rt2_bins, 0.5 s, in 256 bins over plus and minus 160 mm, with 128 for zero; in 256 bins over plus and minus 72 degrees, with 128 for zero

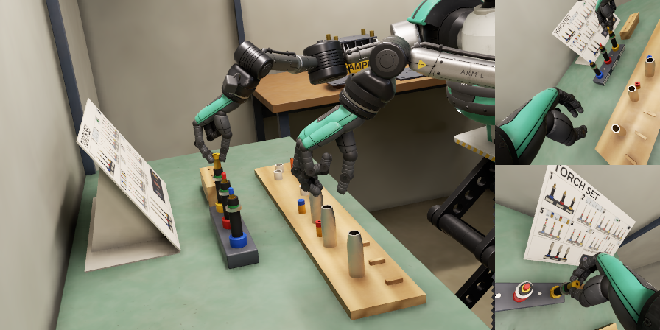R 648 -88 140, 0 1 -100, 88 -48 -1, 7, tips 15 34 124, 24 56 125, 6 56 125, -10 42 56, -22 41 51. L 522 287 180, 0 0 -100, -87 50 0, 23, tips 15 -27 124, 24 -66 126, 7 -65 126, -10 -40 66, -21 -39 59. Base. Camera 774 1106 519, -15 -93 -32, -97 20 -12

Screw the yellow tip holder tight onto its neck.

0 128 129 127 128 127 59 255 127 120 131 129 130 129 128 131 130 128 128 128 128 128 128 128 128 128 128 128 128 193 128 128 128 128 128 128 128 128 128 128 128 128 128 128 128 128 128 128
